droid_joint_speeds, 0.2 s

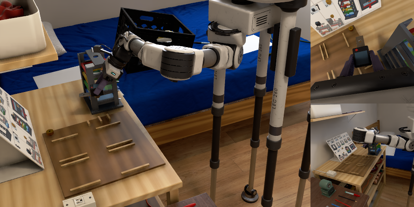R joints -27 108 89 133 116 74 -88, 629 -290 158, 57 -29 -77, -46 -89 0, 40. Torso joints 601. Base. Camera 1178 928 878, -47 -71 -52, -81 58 -5

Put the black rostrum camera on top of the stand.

[-0.24, -0.01, -0.64, -0.28, -0.73, -0.35, 1.46, 1.00, 0.002, 0.000, 0.000, 0.00]
